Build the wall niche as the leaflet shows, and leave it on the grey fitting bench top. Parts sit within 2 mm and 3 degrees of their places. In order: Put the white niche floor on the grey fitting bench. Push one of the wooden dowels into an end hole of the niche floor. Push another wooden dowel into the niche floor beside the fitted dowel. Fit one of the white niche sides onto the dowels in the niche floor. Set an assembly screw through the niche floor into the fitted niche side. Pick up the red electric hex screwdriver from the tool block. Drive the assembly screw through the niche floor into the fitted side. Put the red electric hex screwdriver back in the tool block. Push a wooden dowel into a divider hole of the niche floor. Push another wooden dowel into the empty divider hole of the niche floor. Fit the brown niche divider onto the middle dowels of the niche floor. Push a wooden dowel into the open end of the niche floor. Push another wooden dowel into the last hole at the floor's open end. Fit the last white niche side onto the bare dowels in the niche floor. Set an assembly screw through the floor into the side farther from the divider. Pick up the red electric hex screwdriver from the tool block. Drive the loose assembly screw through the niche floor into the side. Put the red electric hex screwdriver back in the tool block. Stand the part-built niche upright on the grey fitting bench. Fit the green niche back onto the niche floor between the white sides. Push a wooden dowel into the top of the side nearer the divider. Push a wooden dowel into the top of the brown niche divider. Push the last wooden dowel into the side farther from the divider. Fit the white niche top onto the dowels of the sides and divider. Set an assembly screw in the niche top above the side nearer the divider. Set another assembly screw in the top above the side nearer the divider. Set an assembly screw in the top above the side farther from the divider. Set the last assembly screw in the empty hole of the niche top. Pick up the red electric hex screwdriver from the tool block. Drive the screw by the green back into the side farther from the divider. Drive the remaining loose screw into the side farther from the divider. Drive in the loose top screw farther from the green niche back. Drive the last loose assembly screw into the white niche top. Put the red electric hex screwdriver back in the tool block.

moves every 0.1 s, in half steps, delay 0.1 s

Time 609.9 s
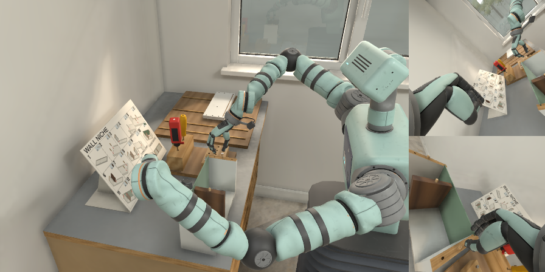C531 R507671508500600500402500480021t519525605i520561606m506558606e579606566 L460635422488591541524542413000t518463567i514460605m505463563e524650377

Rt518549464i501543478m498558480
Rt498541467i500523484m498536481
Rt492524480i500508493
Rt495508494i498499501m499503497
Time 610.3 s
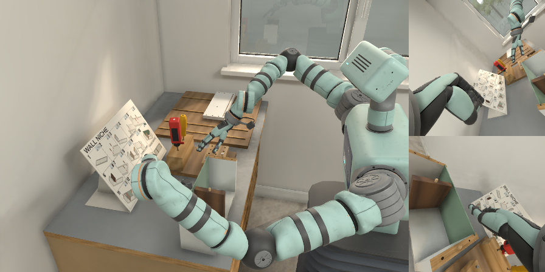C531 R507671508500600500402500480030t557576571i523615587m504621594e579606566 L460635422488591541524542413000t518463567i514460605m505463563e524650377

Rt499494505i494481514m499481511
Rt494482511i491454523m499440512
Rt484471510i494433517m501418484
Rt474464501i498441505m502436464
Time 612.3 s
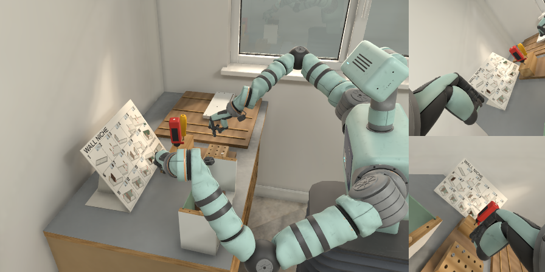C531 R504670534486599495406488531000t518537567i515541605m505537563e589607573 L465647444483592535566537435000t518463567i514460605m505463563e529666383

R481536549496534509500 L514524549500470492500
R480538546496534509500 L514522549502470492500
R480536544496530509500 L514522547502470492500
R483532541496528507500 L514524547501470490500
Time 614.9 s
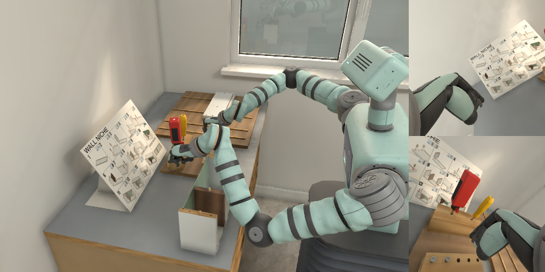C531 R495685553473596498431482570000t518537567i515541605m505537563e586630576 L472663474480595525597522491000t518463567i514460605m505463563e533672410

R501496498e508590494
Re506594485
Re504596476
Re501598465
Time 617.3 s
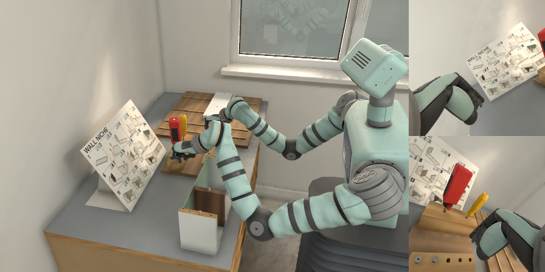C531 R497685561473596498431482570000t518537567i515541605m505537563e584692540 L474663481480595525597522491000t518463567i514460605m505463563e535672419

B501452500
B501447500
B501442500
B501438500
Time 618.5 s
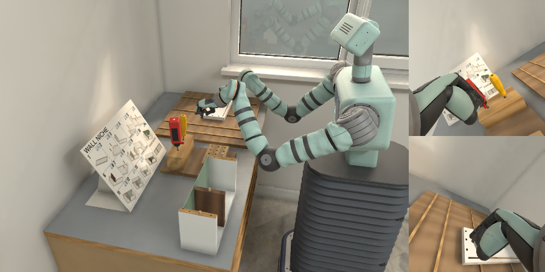C531 R515685640473596498431482570000t518537567i515541605m505537563e603692618 L492663561480595525597522491000t518463567i514460605m505463563e554673497

B502441500
B501446500
B501452500
B501457500
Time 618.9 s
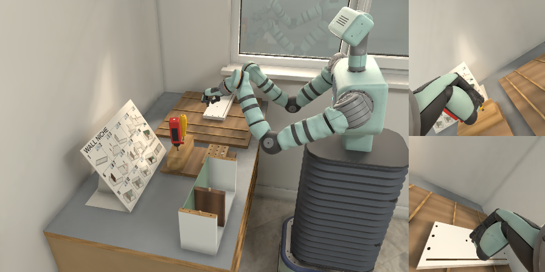C531 R521685666473596498431482570000t518537567i515541605m505537563e608692644 L498663587480595524597522491000t518463567i514460605m505463563e559673523

B501464500
B500471500
B500478500
R502494494 B501486500
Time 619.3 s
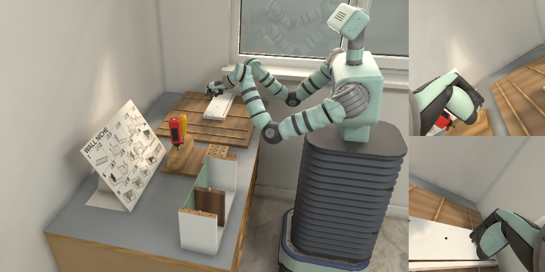C531 R525685682473596498431482570000t518537567i515541605m505537563e612692660 L502663603480595524597522491000t518463567i514460605m505463563e563673539

hold
hold
hold
hold
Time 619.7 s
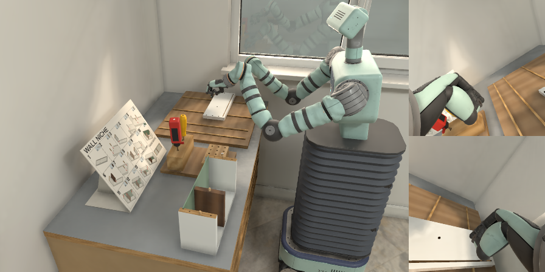C531 R525685686473596498431482570000t518537567i515541605m505537563e613692664 L502663606480595525597522491000t518463567i514460605m505463563e564673542

hold
hold
hold
hold
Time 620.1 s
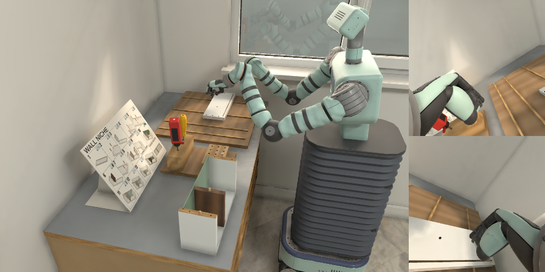C531 R525685685473596498431482570000t518537567i515541605m505537563e613692664 L502663606480595525597522491000t518463567i514460605m505463563e564673543

hold
R495510505 L504516507
R488526513 L509536521
R480540520 L512554532
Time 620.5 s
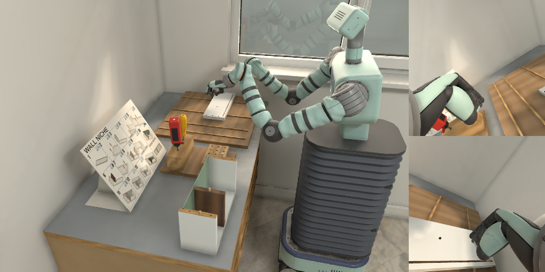C531 R525686686473596498431482570000t518537567i515541605m505537563e613692664 L502665607480595525597522491000t518463567i514460605m505463563e564673543

R475548523 L511566536e508514494
R477550523 L513572538e501506488
R478544519 L513574537e507510498
R483532516 L513574537e511512507
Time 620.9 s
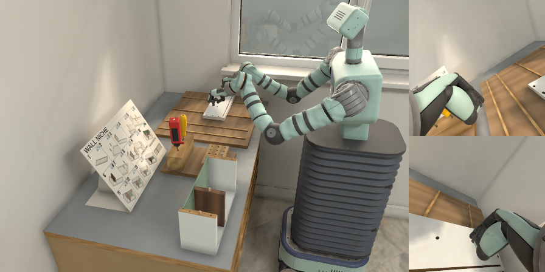C531 R519697691473596498431482570000t518537567i515541605m505537563e614691668 L505679615480595524597522491000t518463567i514460605m505463563e566676542

R491520510 L515572539e503500505
L513568537502500501500e500498508
R500498500502500501500 L510562532e506504516
L508548523e508504517
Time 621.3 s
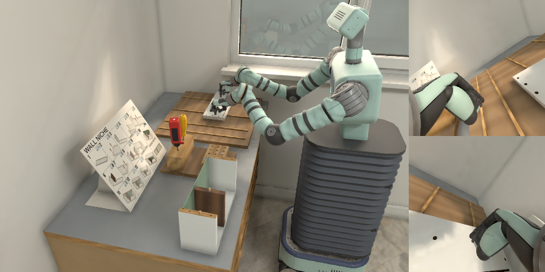C531 R517703693473596498431482570000t518537567i515541605m505537563e615691670 L507696624480595525597523492000t518463567i514460605m505463563e568678544

R502496499 L507528514
L507512506
L504502501
hold
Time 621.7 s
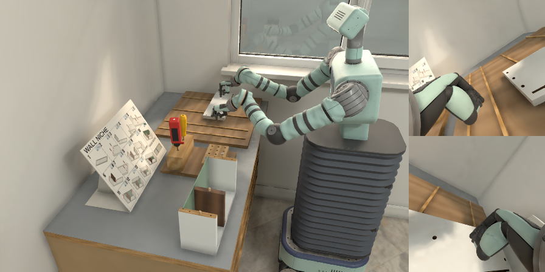C531 R517703694473596499431482570000t518537567i515541605m505537563e615691670 L508704628480595525597523492000t518463567i514460605m505463563e569679546

hold
hold
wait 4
R501512496
R503530497500498500500
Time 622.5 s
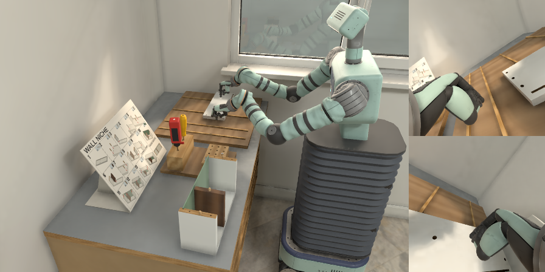C531 R516703694473596499431482570000t518537567i515541605m505537563e615691670 L508704628480595525597523492000t518463567i514460605m505463563e569679546

R503530497
R502522499
R501514496
R502506494
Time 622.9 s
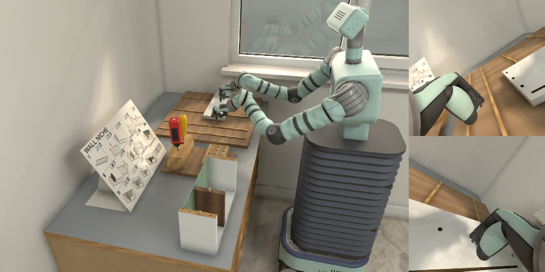C531 R517710693473596498430482569000t518537567i515541605m505537563e617692670 L508704628480595525597523492000t518463567i514460605m505463563e569679546

R500502485
R496502476i500499500
R493502473
R493502471
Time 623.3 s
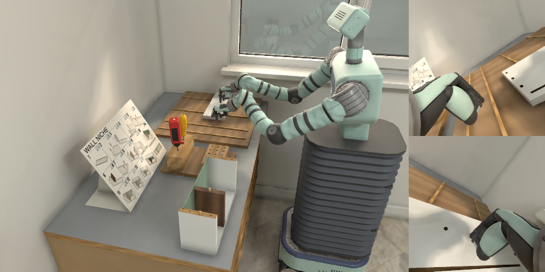C531 R516710690473596499431481569000t518537567i514541605m505537563e616692669 L509704628480595525597523492000t518463567i514460605m505463563e569679546

R494502469i500498499
R494502469
R495502472
R495502472i500498499
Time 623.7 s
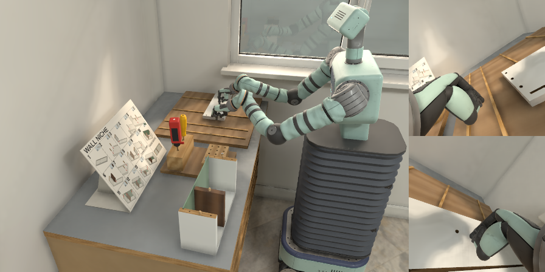C531 R514710685473596499431481569000t518537567i514541605m505537563e615693665 L508704628480595525597523492000t518463567i514460605m505463563e569679546

R494502469i500497499e493496496
R495498472e493494502
R498484483e492494500
R500468494i500498499
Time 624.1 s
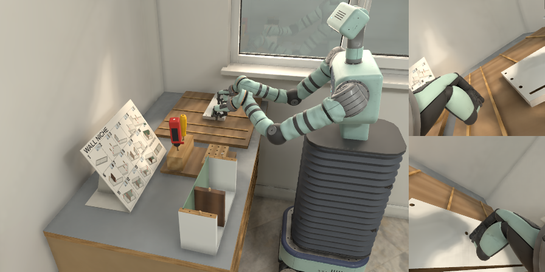C531 R513710679473596499431482569000t518537567i515538604m505537563e614692664 L508704628480595525597523492000t518463567i514460605m505463563e569679546

R507458506i500501501
R515462521
R526476542i499503501
R534492559
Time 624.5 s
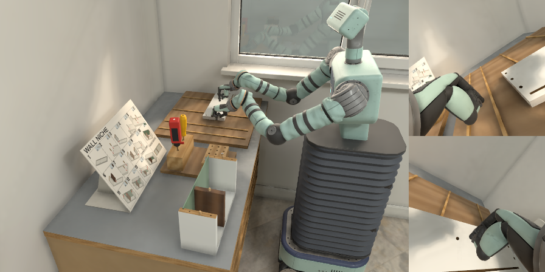C531 R515703682473596498430482569000t518537567i515539604m505537563e613692665 L508704628480595525597523492000t518463567i514460605m505463563e569679546

R536498567
R538500568i500499500
R538500566i500500501e530498543
R537498565
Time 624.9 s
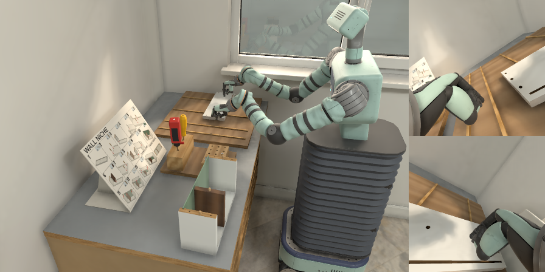C531 R523703698473596498430482569000t518537567i514540605m505537563e619693672 L508704628480595525597522492000t518463567i514460605m505463563e569679546

R535498563
R534498559
R527498546
R519498530
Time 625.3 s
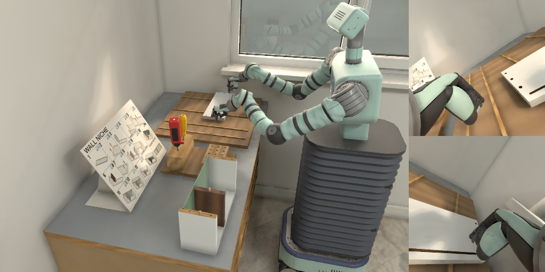C531 R530704712473596498430482569000t518537567i515539604m505537563e626692680 L508704628480595525597523492000t518463567i514460605m505463563e569679546

R510496515 L501496496
hold
R501496496
hold
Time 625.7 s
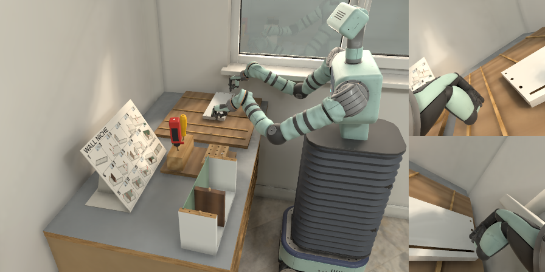C531 R532704715473596498430482569000t518537567i515539604m505537563e628692683 L508704628480595525597523492000t518463567i514460605m505463563e569679546

hold
hold
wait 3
R498496499504506501500
R496498501506514500500
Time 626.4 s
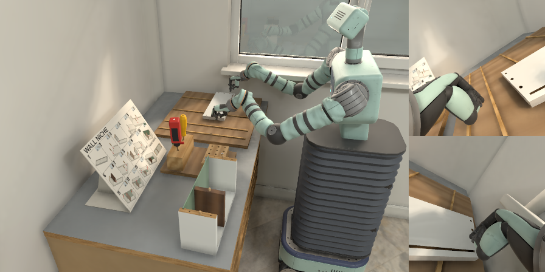C531 R532704715473596499431481570000t518537567i515539604m505537563e628692682 L508704628480595525597523492000t518463567i514460605m505463563e569679546

R493498502510520501500
R491498504512524501500
R491498504515526500500
R491498504515526500500
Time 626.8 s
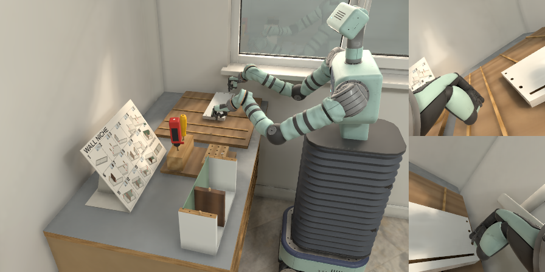C531 R530704717473596510443476578000t518537567i515539604m505537563e625692679 L508704628480595525597523492000t518463567i514460605m505463563e569679546

R491498504515528500500
R491498504515528500500
R489498503515526500500
R489498503515526500500
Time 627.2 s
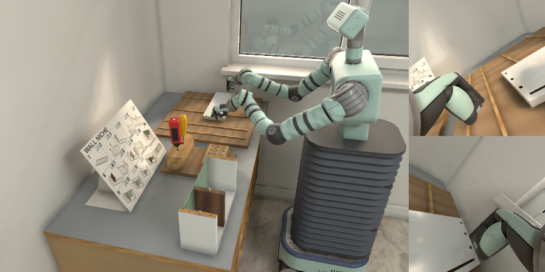C531 R527705718478594526460467585000t518537567i515539604m505537563e619692674 L508704628480595525597523492000t518463567i514460605m505463563e569679546

R491498504515526500500
R493500504515526500500
R495502513512522501500
R500506523508514500500
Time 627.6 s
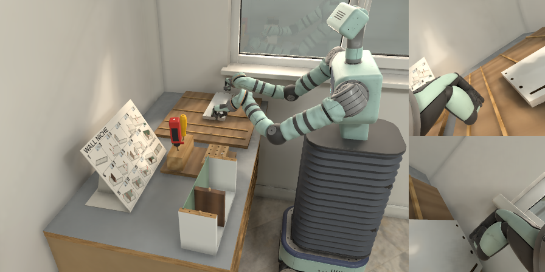C531 R525705721484590539477458588000t518537567i515539604m505537563e611688669 L508704628480595525597523492000t518463567i514460605m505463563e569679546

R506512531504508499500
R512516534
R510520523e505494520
R506522508
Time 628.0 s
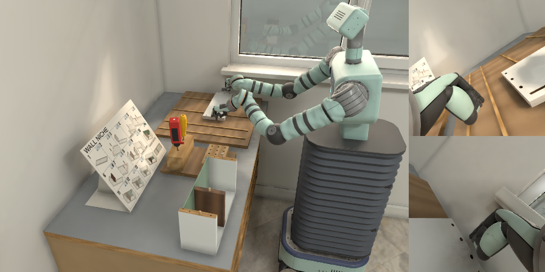C531 R526709728487589543482455588000t518537567i515539604m505537563e610686671 L508704628480595525597523492000t518463567i514460605m505463563e569679546

R502518499
R499512489
R497504481
R496498474
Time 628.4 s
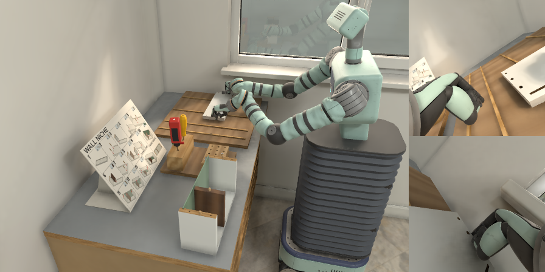C531 R526714727487589543482455588000t518537567i515539604m505537563e610686672 L508704628480595525597523492000t518463567i514460605m505463563e569679546

R494496467
R493496465
R494496467
R494496467
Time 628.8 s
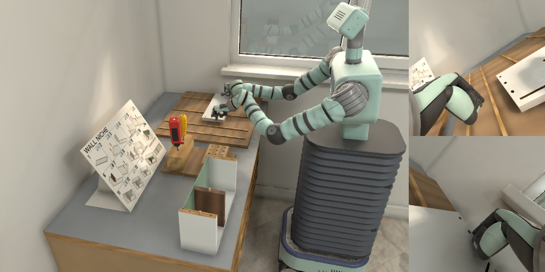C531 R524714721487589543482455588000t518537567i514541605m505537563e609687669 L508704628480595525597523492000t518463567i514460605m505463563e569679546

R494496467
R494496469
R498492483499498502500
R504490499498496501500
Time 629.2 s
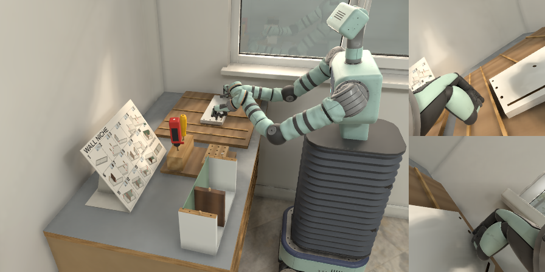C531 R523714715486589543482455588000t518537567i514541605m505537563e608688665 L508704628480595525597523492000t518463567i514460605m505463563e569679546

R508490502496490499500
R512490501492484500500
R515490500487480501500
R516492500487476501500
